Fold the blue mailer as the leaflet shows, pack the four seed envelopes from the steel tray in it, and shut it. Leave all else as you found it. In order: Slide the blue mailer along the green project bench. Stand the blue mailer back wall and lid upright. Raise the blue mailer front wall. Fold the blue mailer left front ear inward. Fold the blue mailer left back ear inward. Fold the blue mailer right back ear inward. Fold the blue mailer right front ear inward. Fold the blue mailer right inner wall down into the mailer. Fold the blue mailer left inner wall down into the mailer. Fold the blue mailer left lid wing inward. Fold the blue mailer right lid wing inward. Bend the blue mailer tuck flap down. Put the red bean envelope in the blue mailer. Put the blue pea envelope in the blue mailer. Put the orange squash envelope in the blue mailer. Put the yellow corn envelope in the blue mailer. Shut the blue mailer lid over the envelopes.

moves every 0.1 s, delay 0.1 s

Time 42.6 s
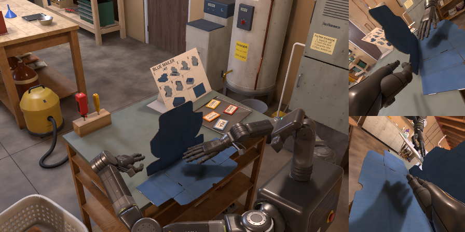C534 R537750523476597502406477475030t556604574i527644597m505653602r482645598l460622586e645714557 L457737480506599514458515411045t553412572i527355596m504347602r491467567l477467562e483714391

R497471508505487487500l500501498 L525510447501497498500i500499498
R498476506504490490500 L522508459501498498500
R499486503502494495500t499500500 L514505477501499499500
Rl500502498
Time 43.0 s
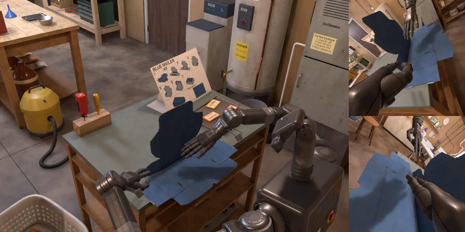C534 R537741525488599505408491461030t556604574i527644597m505653602r482645598l460621588e637707557 L465741464507598516461518410045t553412572i527357598m504347602r491467567l477467562e487716371

Li500497496
hold
Rl499502498
hold
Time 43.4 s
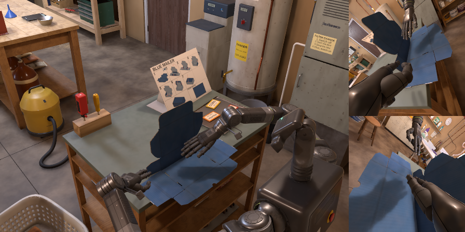C534 R537741526488599505408491461030t556604574i527644597m505653602r482645598l460623585e637707557 L465741464507598516461518410045t553412572i527356596m504347602r491467567l477467562e487716371

hold
R502500500l500501498
hold
hold
R502499500l500501499
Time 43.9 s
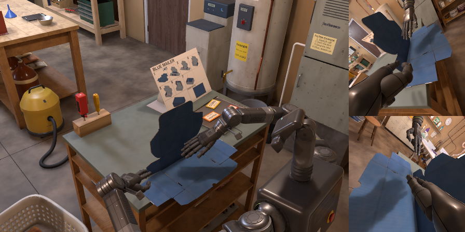C534 R537741525488599505408491461030t556604574i527644597m505653602r482645598l460622586e638707557 L465741464507598516461518410045t553412572i527355596m504347602r491467567l477467562e487716371

Li500499498
Ri500501498l500501499
Rt510492504i499497503m500498502
Rt523468520i497485514m500487511r501495505l501498502
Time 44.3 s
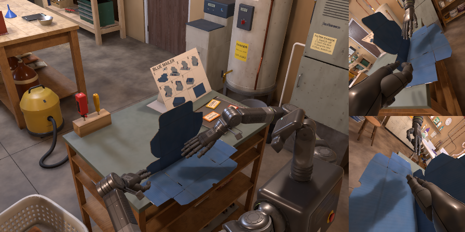C534 R537741525488599505408491461030t558602575i527642599m505653602r482645598l460623585e638707557 L465741464507598516461518410045t553412572i527357598m504347602r491467567l477467562e487716371

Rt514438538i496476519m499470519r503485513l504493508
Rt480415546i496475517m499466519r504476517l507488512
Rt441414530i497480510m500471511r504469517l509487512
Rt446444512i498489505m500481505r503478511l507491507
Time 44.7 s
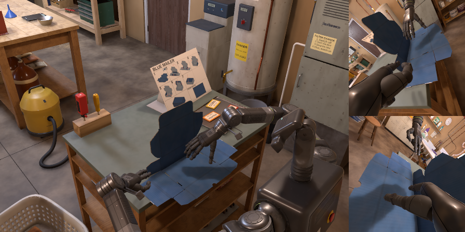C534 R537741525488599505408491461082t550517624i522611622m504617624r486620616l467612597e638707557 L465741464507598516461518410044t553412572i527357598m504347602r491467567l477467562e487716371

Rt467471498r502487506l504495504
Rt488490497l502496503
hold
R500499500t498506501i500497501m500496500r500497500l501496502 L504499497e501496496
